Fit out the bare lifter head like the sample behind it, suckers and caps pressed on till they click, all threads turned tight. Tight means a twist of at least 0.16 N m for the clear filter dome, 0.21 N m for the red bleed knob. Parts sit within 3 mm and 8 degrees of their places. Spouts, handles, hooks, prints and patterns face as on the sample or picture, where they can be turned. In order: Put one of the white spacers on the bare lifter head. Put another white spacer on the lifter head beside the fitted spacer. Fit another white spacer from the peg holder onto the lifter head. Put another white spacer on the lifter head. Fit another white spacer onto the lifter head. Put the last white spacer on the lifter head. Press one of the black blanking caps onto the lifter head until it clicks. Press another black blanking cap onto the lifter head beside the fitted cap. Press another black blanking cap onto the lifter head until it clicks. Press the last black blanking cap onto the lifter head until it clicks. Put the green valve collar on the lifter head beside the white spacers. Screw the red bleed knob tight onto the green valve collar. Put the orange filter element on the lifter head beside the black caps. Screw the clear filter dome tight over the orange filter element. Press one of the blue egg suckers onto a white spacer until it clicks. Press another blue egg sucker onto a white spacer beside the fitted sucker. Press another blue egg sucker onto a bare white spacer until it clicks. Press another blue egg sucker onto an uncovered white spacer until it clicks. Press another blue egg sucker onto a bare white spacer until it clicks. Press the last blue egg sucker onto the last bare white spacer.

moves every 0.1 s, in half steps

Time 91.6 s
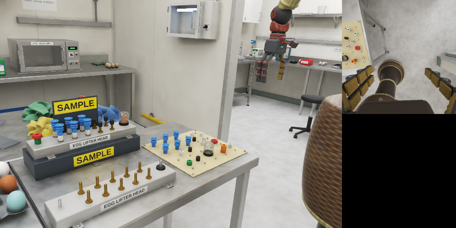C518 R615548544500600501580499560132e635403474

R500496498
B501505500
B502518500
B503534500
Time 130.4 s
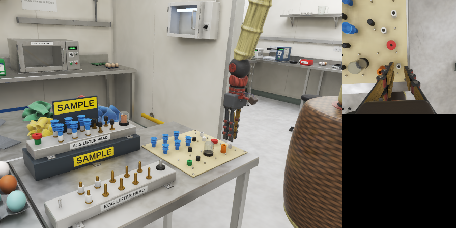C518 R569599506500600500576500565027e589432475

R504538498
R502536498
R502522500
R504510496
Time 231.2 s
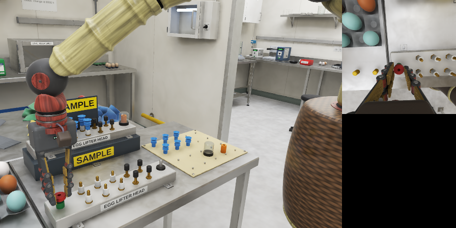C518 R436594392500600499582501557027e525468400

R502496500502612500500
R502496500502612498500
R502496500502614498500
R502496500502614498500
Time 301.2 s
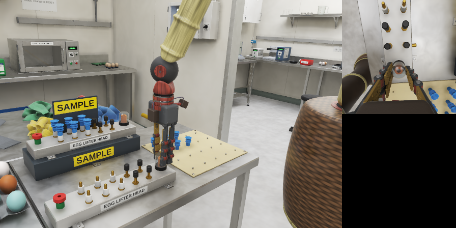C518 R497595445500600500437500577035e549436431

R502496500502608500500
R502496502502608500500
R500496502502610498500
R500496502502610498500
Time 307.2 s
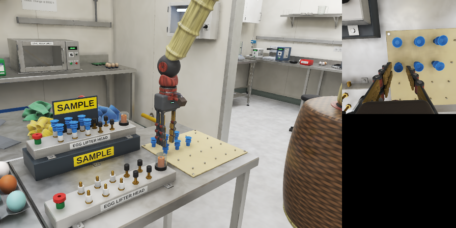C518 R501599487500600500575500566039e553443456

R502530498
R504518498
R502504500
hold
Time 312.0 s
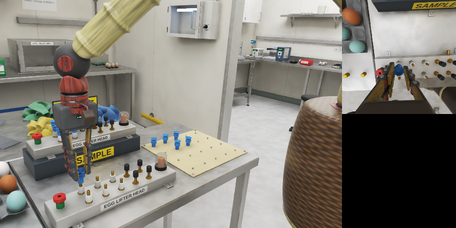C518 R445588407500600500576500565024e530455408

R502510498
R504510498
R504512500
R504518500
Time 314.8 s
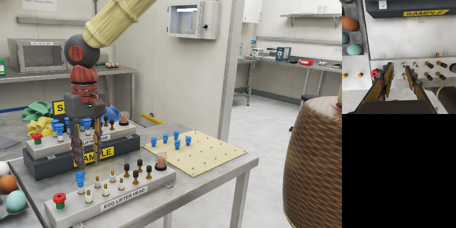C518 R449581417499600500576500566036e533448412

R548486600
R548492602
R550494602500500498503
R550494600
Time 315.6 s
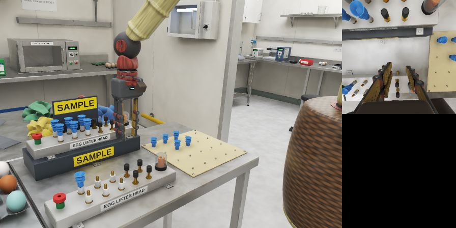C518 R470580460499600500576501565040e543439435

R550496602
R550496602
R550498600
R550502600
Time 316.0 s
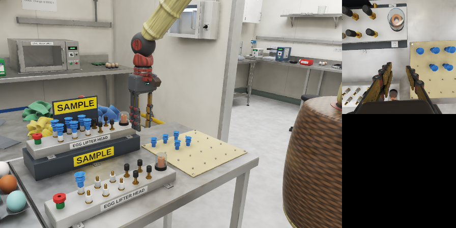C518 R480580482500600500576500566040e549438447

R548516596
R545532588
R535544569
R522552545
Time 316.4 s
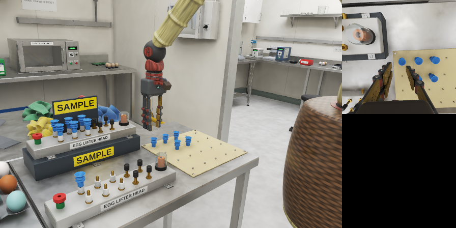C518 R488588500500600500576500565040e551444459

R513546523
R508532506
R504514500
hold
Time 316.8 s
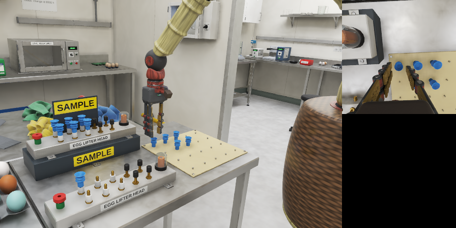C518 R489595501500600500576500566040e550449461

hold
hold
hold
R502506498
R502516498
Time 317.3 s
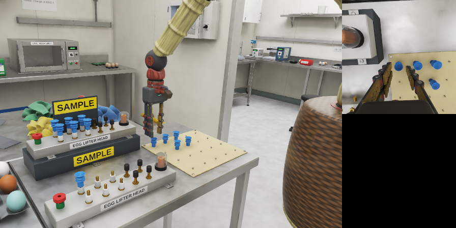C518 R489595501500600501576500565040e550450461

R504528498
R504534500
R504526498
R502510500
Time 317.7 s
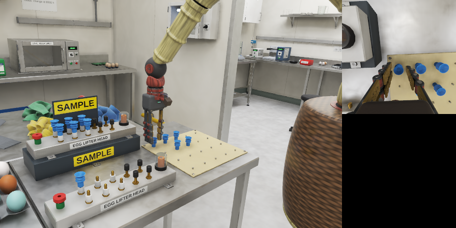C518 R489602501500600500576500565040e548455463

hold
hold
R504496498500500500460
hold
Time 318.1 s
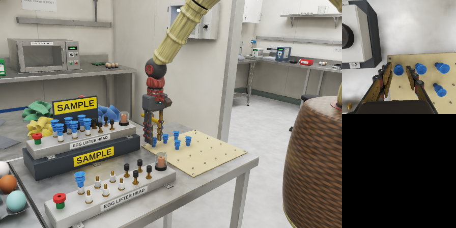C518 R489603501500600501576500565040e548455463

hold
hold
hold
hold
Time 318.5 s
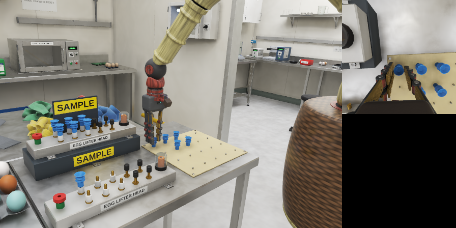C518 R489603501500600500576500565026e548455463

hold
hold
hold
hold
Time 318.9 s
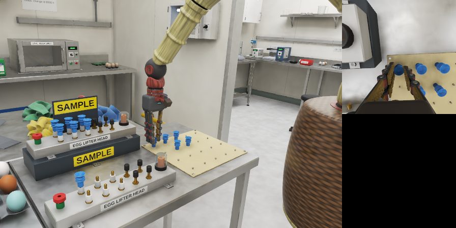C518 R489603501500600501576500565025e548455463

hold
hold
R502482500
R502466496
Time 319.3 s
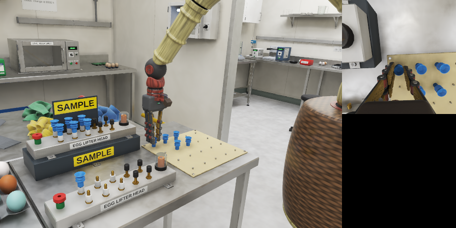C518 R489602501500600500576500565024e548454462

R497444480
R490436458
R477440429
R469458407
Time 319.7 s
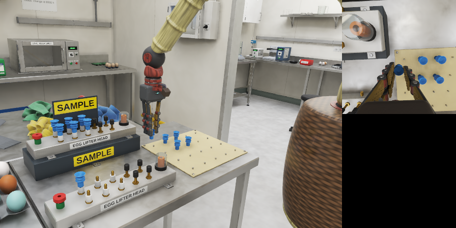C518 R486590493500600501576500565024e549445456

R466476395
R466484393
R466486393
R466484393
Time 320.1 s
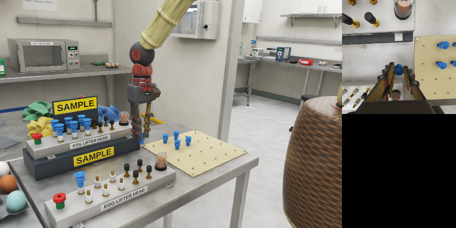C518 R478587470500600501576499565024e545441443

R466484393
R466484393
R466486393
R466486393
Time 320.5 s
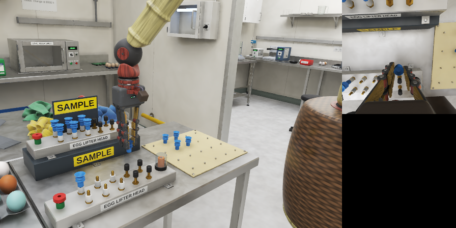C518 R470584447500600501576499565024e542440430

R464486393
R464484393
R464484393
R466486393
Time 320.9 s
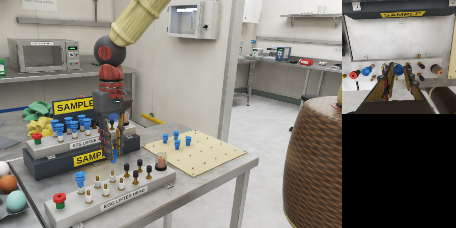C518 R462582424500600501576499565024e539441417

R466488395
R470492401
R473498417
R482508437
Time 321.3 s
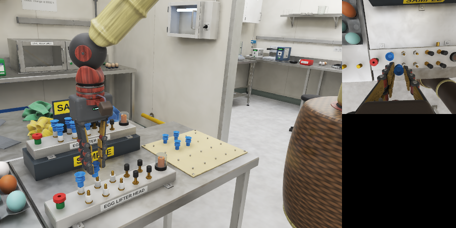C518 R454581403500600501576499565024e536444406

R489514464
R497514482
hold
hold
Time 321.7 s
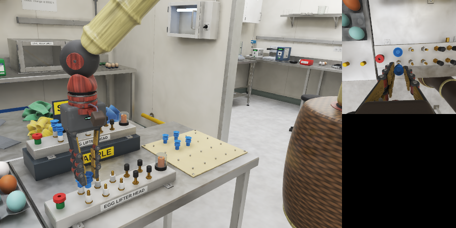C518 R452585398500600500576500565024e534448403

hold
hold
R502498498500500496500
R500500500500500494500
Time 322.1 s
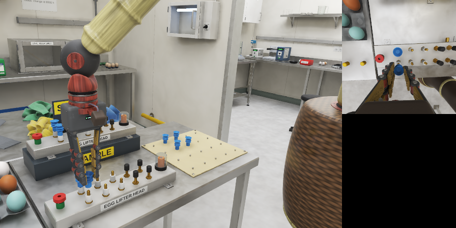C518 R453584398500600500576500565024e534448403

R500500500500500494500
R502498500500500494500
R504498500502500494500
R502496500502500494500
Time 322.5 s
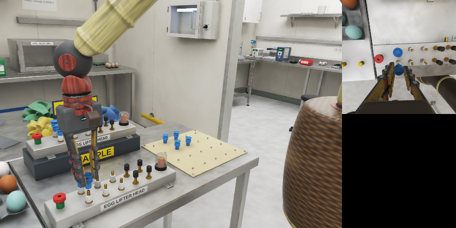C518 R452585398506600501576495565024e532451403

hold
hold
hold
hold
R502502498
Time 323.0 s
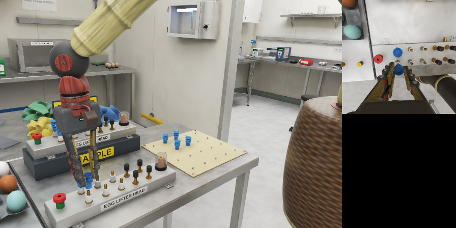C518 R452585398507600501575494565024e531452403

R502510498
R502516498
R502514498
R504512500
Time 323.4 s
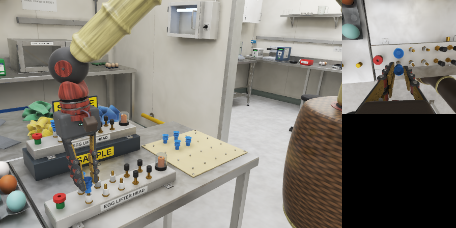C518 R452589398508600501575493565024e530455402

R504508500
R504512500
R504520500
R504528500
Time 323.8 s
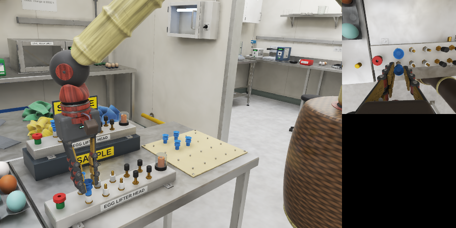C518 R452590398507600501575494565024e530456402

R504534500
R504534498
hold
hold
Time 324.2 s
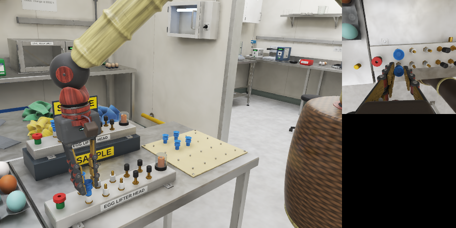C518 R452591398507600501575494565024e529459402

hold
R506516498
R506506498
R506498498
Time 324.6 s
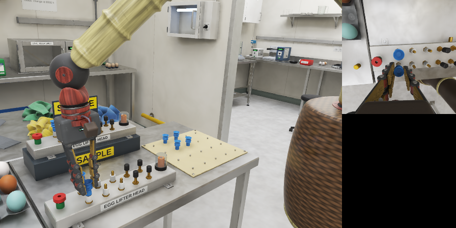C518 R452591398507600501575494565024e529458402

R504492498
hold
hold
R504492498500500500511
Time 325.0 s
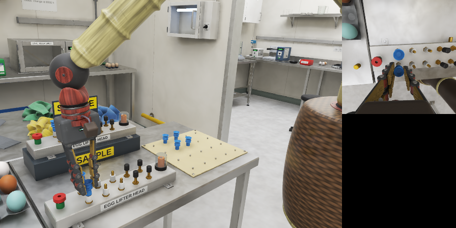C518 R452591398507600501575494565024e530457402

hold
hold
R504492498
hold
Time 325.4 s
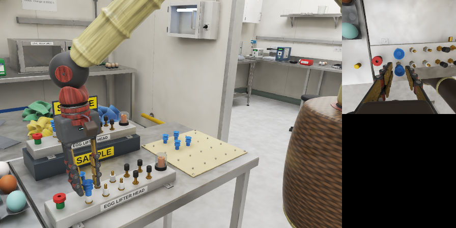C518 R452591398507600501575494565035e530456402

R504496500
R504490500
R504476500
R510464508
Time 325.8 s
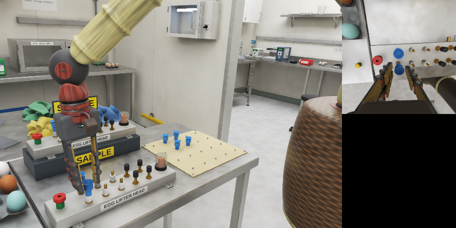C518 R452588398507600501575494565035e530455402

R519454525
R534462549
R547476576
R559494590500500502500
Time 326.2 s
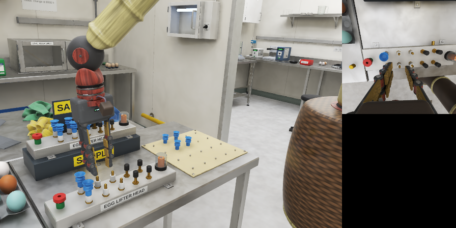C518 R459582410507600501575494565035e535446408

R561502594
R561504592500500502503
R561504592
R561504592500500502504
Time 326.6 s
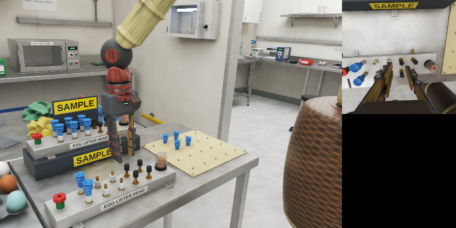C518 R472584430505600500575496565035e540440419

R561504594
R561504594500500502500
R559504592
R561504592502500502500
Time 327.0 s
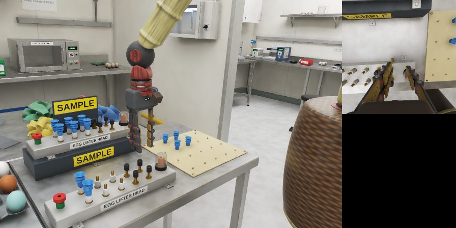C518 R484586450503600500576498566039e546436431

R561504592502500502500
R561504592502500502500
R561506592500500502500
R559504594
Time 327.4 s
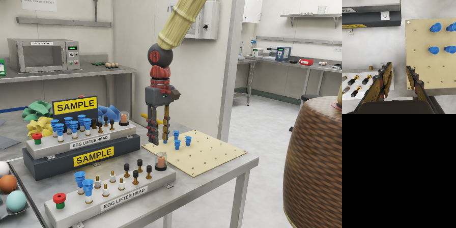C518 R496588470501600499576499566039e552435443

R559502594502500502500
R561506590502500502500
R559508586
R551514576
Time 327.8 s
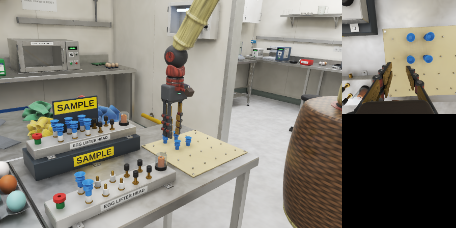C518 R507589488500600499576500565039e559435455

R538518559502500500500
R527520539
R515518521
R508512506
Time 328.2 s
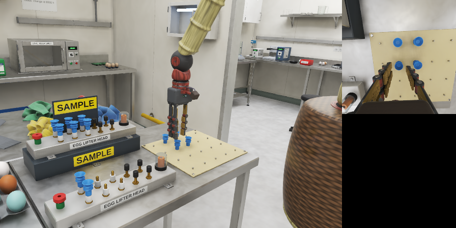C518 R513594497500600500576500565039e561439461

hold
hold
hold
hold
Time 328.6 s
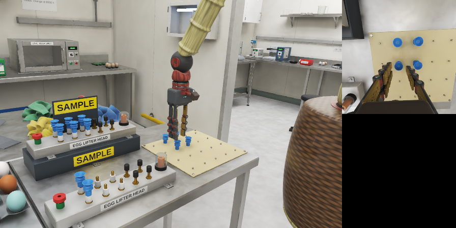C518 R513595497500600500576500565039e560439462

R502508500
R502518500
R504530498
R504534498
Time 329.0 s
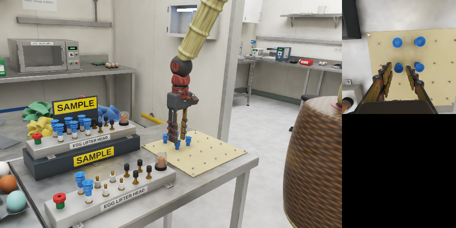C518 R513600497501600500576499565039e559442463

R504526498
R502510500500500502500
R502500500
hold
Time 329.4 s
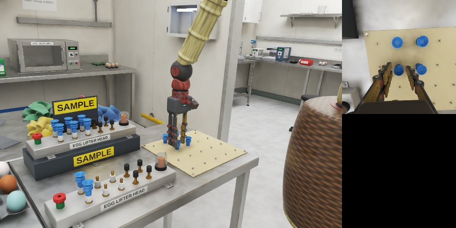C518 R513603497500600500576500565039e558445464

hold
R502496500500500500461
hold
hold
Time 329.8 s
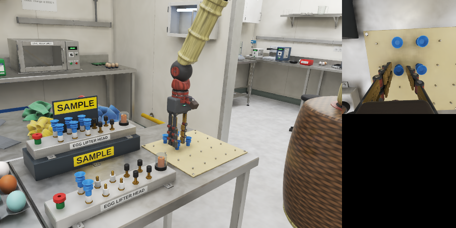C518 R513603497500600500576500565039e558445464

hold
hold
hold
hold
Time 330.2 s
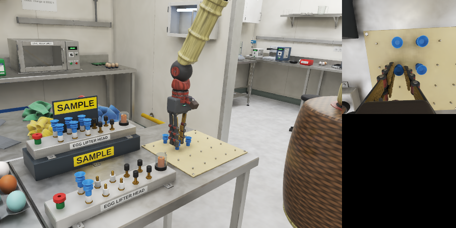C518 R513603497500600500576500565025e558445464

hold
hold
hold
hold
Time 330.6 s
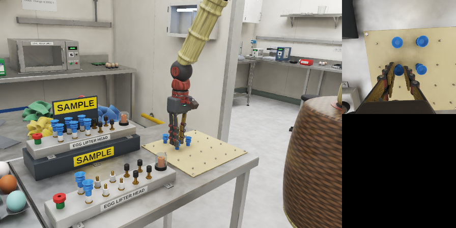C518 R513603497500600500576500565025e558445464

hold
R504484500
R502470496
R491454484
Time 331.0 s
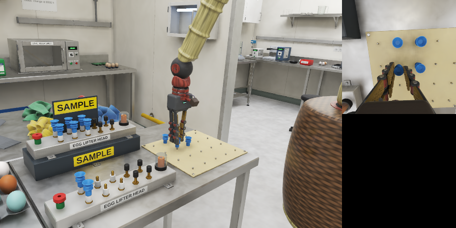C518 R512599497500600500576500565024e559443463

R479448467
R462454445
R449466424
R441476414
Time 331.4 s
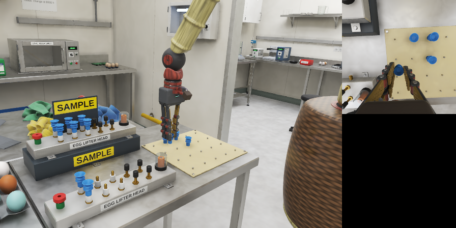C518 R503591484500600501576499565024e557437454

R439480414
R441482414
R443482414
R443482414
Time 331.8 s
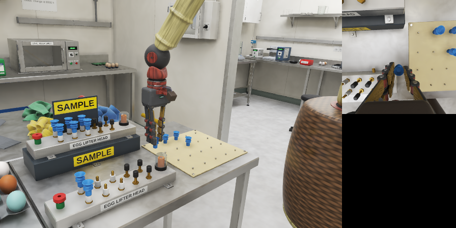C518 R491588468500600501576499565024e551436442

R441482414
R441482414
R439482414
R441482414
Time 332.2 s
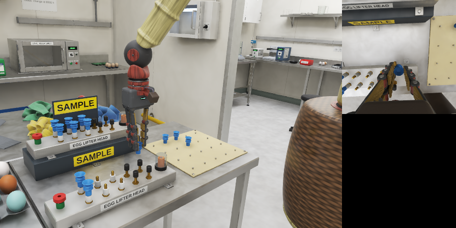C518 R478585449500600500576499565024e545437431

R439482414
R441482414
R441482414
R443484416
